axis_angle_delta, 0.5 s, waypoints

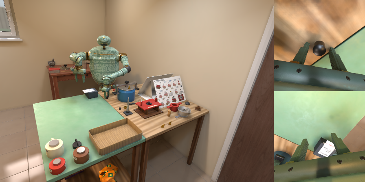R 658 -218 252, 0 0 -100, -35 -94 0, 62. L 535 32 21, 0 1 -100, 86 -50 0, 52. Base. Camera 2146 56 782, -90 18 -39, 17 98 6

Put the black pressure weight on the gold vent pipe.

right position: 0.0 0.0 0.0
left position: 0.0 0.0 -0.5; rotation: -0.31 -0.89 0.34 0.2; gripper: 1.2
